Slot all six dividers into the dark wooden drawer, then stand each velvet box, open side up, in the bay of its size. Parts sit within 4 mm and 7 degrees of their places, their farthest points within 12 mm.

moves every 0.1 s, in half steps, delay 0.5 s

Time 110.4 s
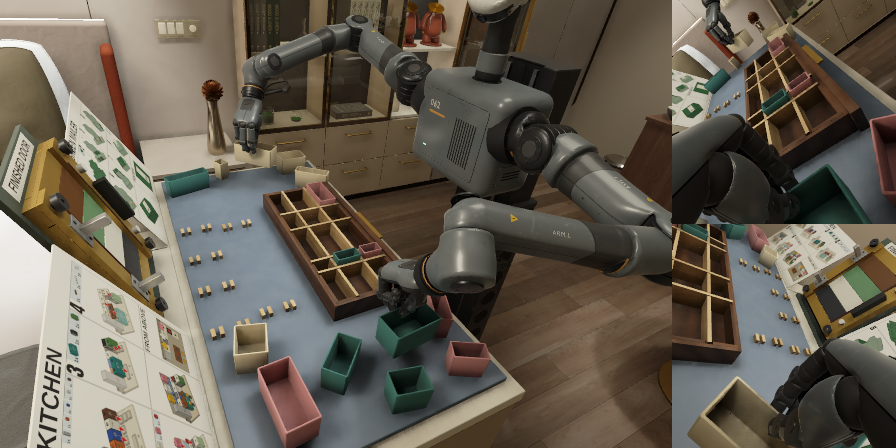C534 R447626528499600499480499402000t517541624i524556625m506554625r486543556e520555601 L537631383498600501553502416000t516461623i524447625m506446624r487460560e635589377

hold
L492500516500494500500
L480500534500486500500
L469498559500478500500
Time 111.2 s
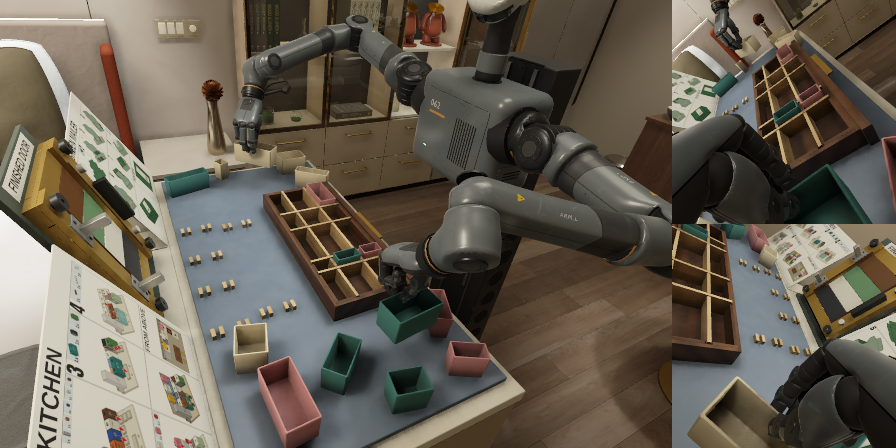C534 R447626528499600499480499402000t517541624i524556625m506554625r486543556e520555601 L536624385498600501556502417000t516461623i524447625m506446624r487458557e635585377

L448500596501462502500
L448498596501462502500
L448498599501462502500
L448498599501462502500
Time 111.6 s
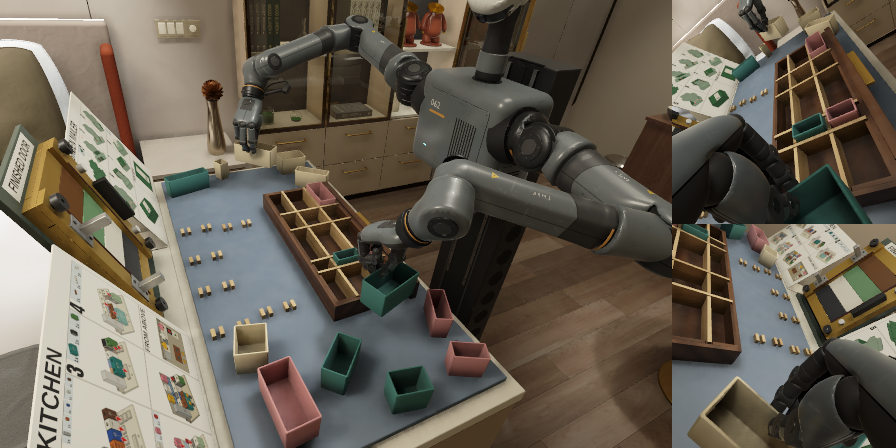C534 R447626528499600499480499402000t517541624i524556625m506554625r486543556e520555601 L528624399499600501571502429000t516461623i524447625m506446624r487458557e633584376

L446496597501462502500
L446496597501462502500
L448498596500462500500
L448498596500462500500
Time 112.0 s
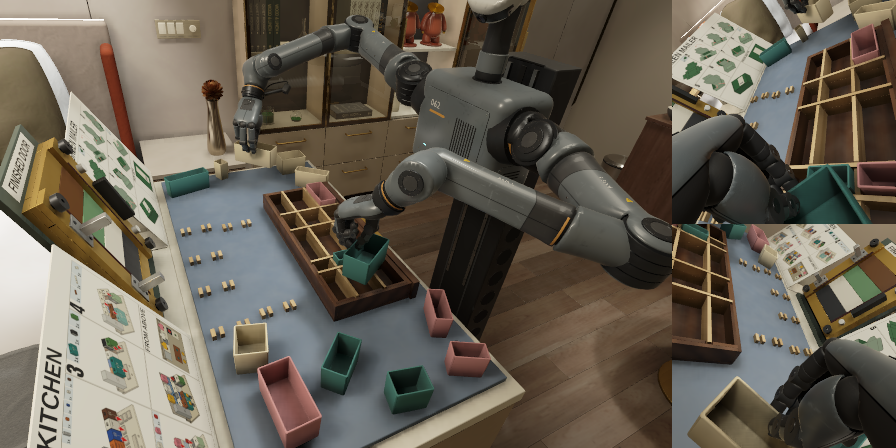C534 R447626528499600499480499402000t517541624i524556625m506554625r486543556e520555601 L516623421499600501589502455000t516461623i524447625m506446624r487458557e622588374

L448498596501462502500
L448498596501462502500
L449498593500464500500
L449498593500464500500
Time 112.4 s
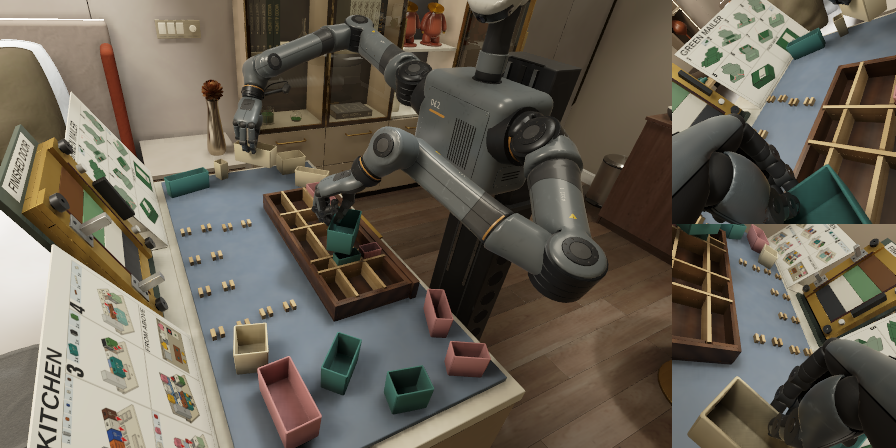C534 R447626528499600499480499402000t517541624i524556625m506554625r486543556e520555601 L504623442498600501598502481000t516461623i524447625m506446624r487458557e598599377

L450500595500462500500
L452502591500464500500
L456506580501470502500e440482592
Rt501515495i499490496m500493497 L469512559501478502500e461476562
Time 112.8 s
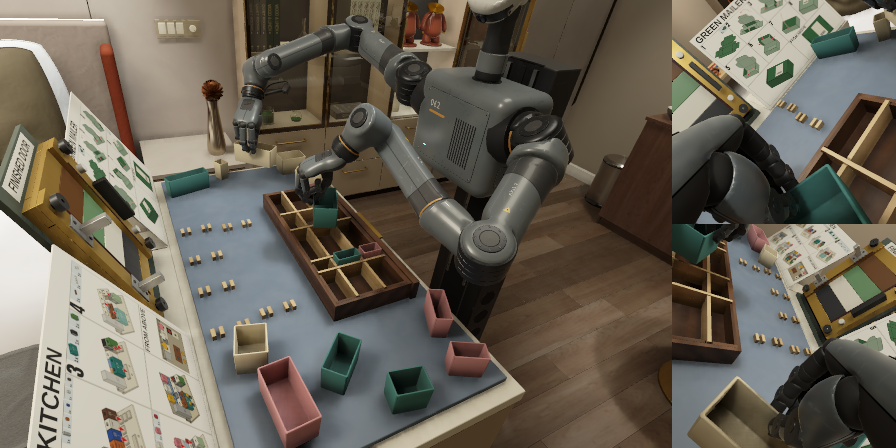C534 R447626528499600499480499402000t517541624i524556625m506554625r486543556e520555601 L493623463498600501600502510000t516461623i524447625m506446624r487458557e571605390

L483516534501486502500e476474532
L493512515501494502500e488482511
hold
hold
